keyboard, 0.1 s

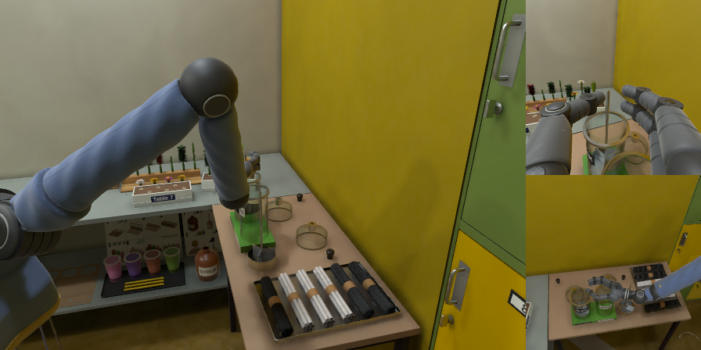R -78 517 1374, 17 2 98, 99 0 -17, 26, tips 0 -25 176, 15 23 178, -15 23 178. Base. Camera 1603, -1 39 92, 100 2 0

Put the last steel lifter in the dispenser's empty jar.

> d6 r6 s23 q1
